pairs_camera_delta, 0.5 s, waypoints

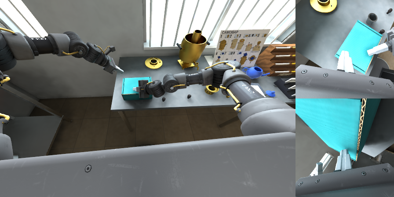R -90 -65 690, -68 -6 73, 6 99 13, 0. L -180 -184 673, 53 23 82, 41 77 -49, 0. Base. Camera 1429, 0 -53 -84

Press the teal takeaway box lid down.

R: position x=+10 y=-9 z=-14 rotation rx=-0.1 ry=+0.1 rz=-0.1 | L: position x=+0 y=+0 z=+0 rotation rx=-0.1 ry=+0.1 rz=+0.1 grip=+1 | base forward=+0 left=+0 turn_left=-0.1
